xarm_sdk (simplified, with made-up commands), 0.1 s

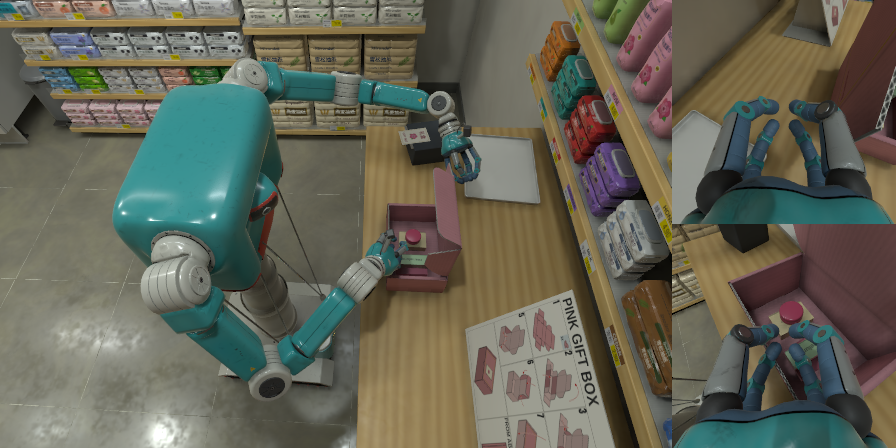R 444 -26 956, 42 75 -51, 42 -66 -63, 20, tips 0 -17 124, 17 0 123, 0 17 123, -13 0 122. L 634 179 1001, 38 -80 -47, -51 -60 62, 20, tips 0 17 124, 17 0 123, 0 -17 123, -17 0 123. Base. Camera 382 -563 1891, -9 54 -84, 99 9 -5
right.set_servo_cartesian([443.9, -26.0, 956.4, -129.0, -36.2, -3.5])
right.set_gripper_position(138)
right.move_thumb(0.0, -16.6, 123.5)
right.move_index(16.5, 0.0, 123.3)
right.move_middle(0.0, 17.3, 123.3)
right.move_ring(-13.1, 0.0, 122.5)
left.set_servo_cartesian([633.9, 178.6, 1001.4, 127.1, -39.5, -0.4])
left.set_gripper_position(137)
left.move_thumb(0.0, 16.9, 123.5)
left.move_index(16.6, 0.0, 123.1)
left.move_middle(0.0, -16.9, 123.5)
left.move_ring(-17.4, 0.0, 123.3)
base.move(0.0, 0.0, 0.0)

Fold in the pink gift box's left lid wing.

right.set_servo_cartesian([445.2, -26.7, 941.8, -130.1, -36.1, -2.8])
right.set_gripper_position(139)
right.move_thumb(0.0, -16.5, 123.5)
right.move_index(16.7, 0.0, 123.6)
right.move_middle(0.0, 17.2, 123.1)
right.move_ring(-52.5, 0.0, 127.5)
left.set_servo_cartesian([613.9, 174.7, 999.7, 126.9, -39.5, -0.7])
left.set_gripper_position(139)
left.move_thumb(0.0, 17.0, 123.7)
left.move_index(16.3, 0.0, 123.3)
left.move_middle(0.0, -17.2, 123.7)
left.move_ring(-17.9, 0.0, 123.8)
base.move(0.1, 0.0, 0.0)
